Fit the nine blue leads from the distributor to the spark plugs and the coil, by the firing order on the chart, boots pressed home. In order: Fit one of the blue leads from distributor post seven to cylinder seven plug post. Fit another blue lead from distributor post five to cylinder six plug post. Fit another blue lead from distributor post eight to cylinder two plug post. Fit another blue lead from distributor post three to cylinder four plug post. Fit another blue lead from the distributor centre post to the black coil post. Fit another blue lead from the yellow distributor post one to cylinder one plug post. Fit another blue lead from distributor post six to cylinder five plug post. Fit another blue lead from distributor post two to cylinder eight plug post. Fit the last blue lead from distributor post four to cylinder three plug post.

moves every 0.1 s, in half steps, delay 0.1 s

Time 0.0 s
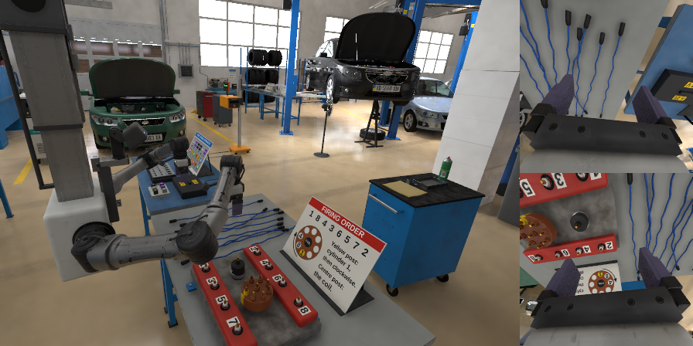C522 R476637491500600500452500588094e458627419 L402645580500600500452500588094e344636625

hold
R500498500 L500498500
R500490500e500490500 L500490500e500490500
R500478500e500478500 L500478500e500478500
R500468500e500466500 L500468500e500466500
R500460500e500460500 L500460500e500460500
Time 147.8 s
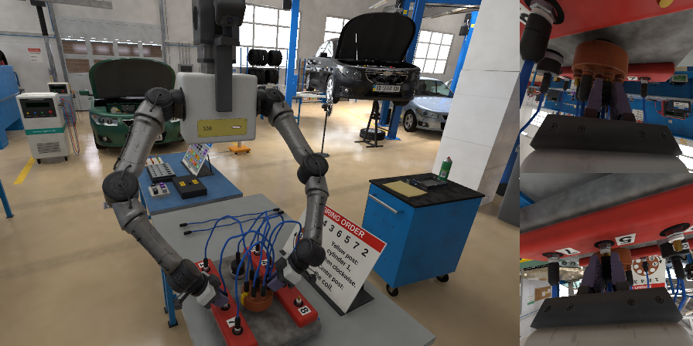C522 R476685422560576526460500592017e395598443 L515677431435576500500501400016e553596498

R498518499 L502520501
R498518499 L502520501
hold
hold
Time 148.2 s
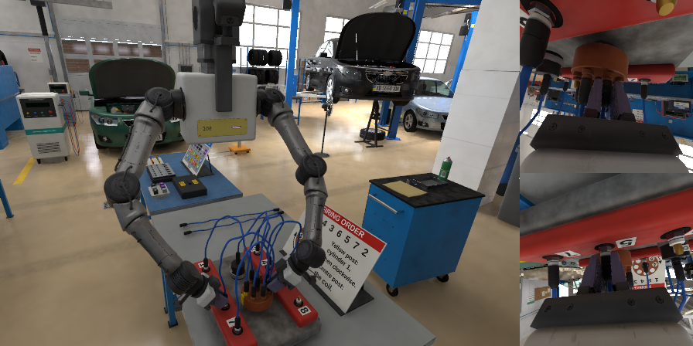C522 R476686422560575527460500592017e395599444 L515678431434575500500500400016e552597498

R498506499 L502506499500498494500
R498500501 L502500499
R498498501 L502498499
hold
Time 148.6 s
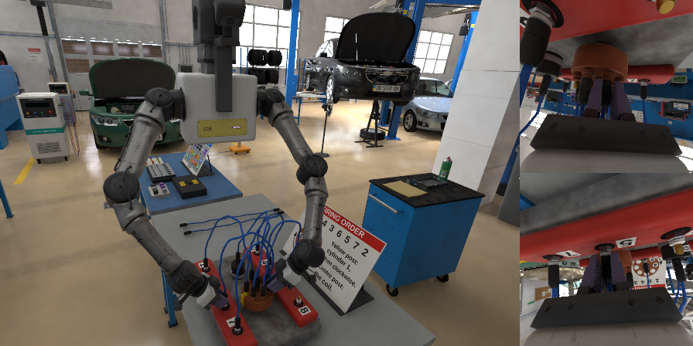C522 R476686422560576525461500592017e395599443 L515678431436577500501500400016e553597498

hold
hold
R500500500500500500500
hold
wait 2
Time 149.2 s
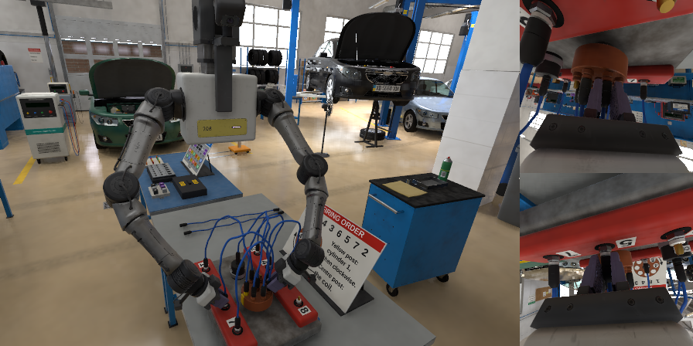C522 R476686422560576525461500592017e395599443 L515678431436577500501500400016e553596498

R500500500500500500510 L502498499500500500510
R500500500500500500506 L502498499500500500506
hold
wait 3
L500500500
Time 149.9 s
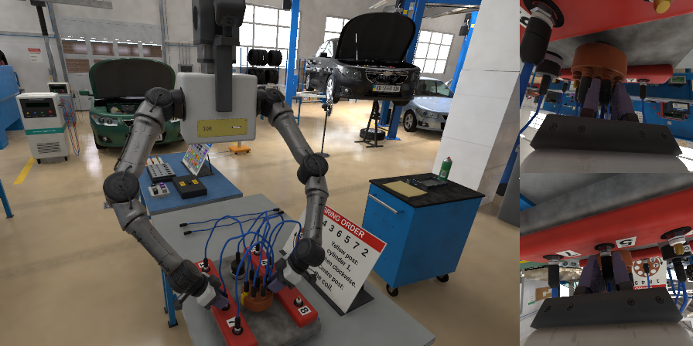C522 R476686422560576525461500592023e395599443 L515678431436577500501500400022e553596498

R490486495 L513492500
R478468490501500502500 L529480500
R466448483 L550466500
R459432481 L565454499
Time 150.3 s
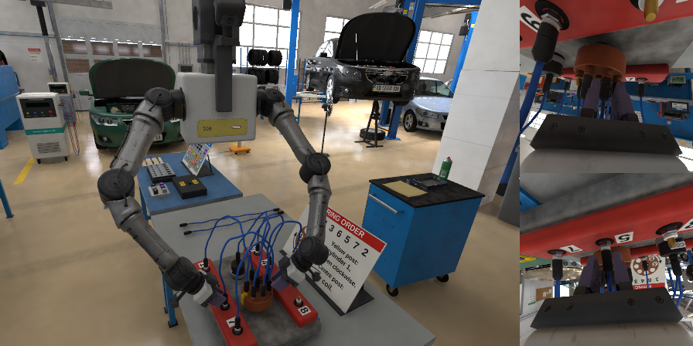C522 R472680420559577525461500592023e389594441 L521674431436577499501500400022e558594500

R456426480e439444478 L586452501
R457428482e443446484 L602454501
R459434483e447452491 L614458504
R459444489500500500504e451458496 L616464509500500500504
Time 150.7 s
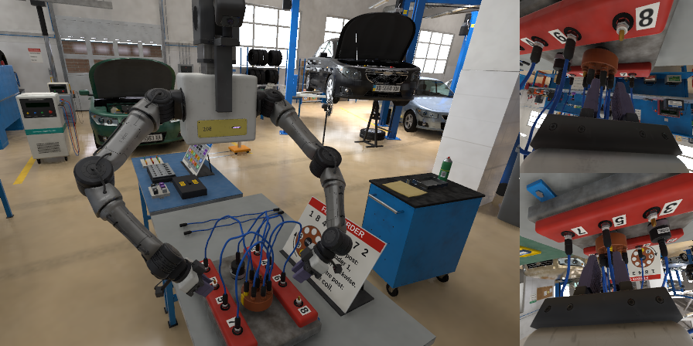C522 R463667417559577525461500592023e379585438 L538665431436577499501500400022e566589502

R458456513499498502500 L592472535499498496500
R459468544498496507508 L560478568500496492509e586468572
R464482569497496509500 L522486596501496489500e593462593
R472494579497496509500 L490492605501494489500e581466597
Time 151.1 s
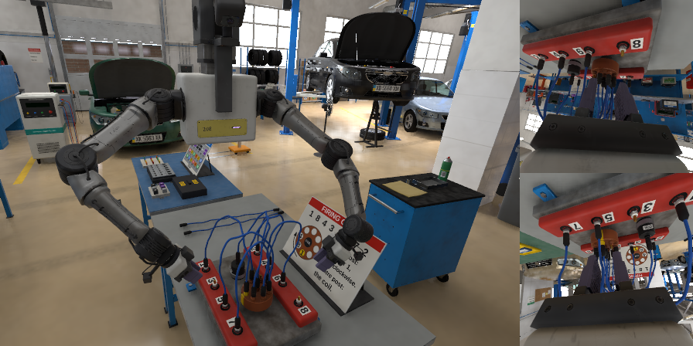C522 R454658424555580524460500592030e366574438 L555659444441581498503500400031e583581516

R473498583497496511506 L470496609501494489504e567466593
R473502590495496512500 L466498617501492489500e557466585
R473500592495494512504 L466496617503492489504
R474502593495494512500 L464496617503494489500
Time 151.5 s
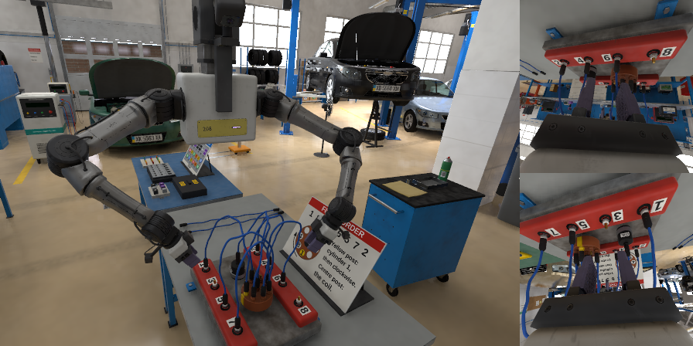C522 R448658442548585523457500590040e362569438 L549658468448585495509500400039e596574534

R474500593493496512505 L463496620502494487505
R474502593493496512500 L465496619502494487500
R472502594495496512504 L465496619503492489504e519476565
R473502592495496512500 L465496619503492489500
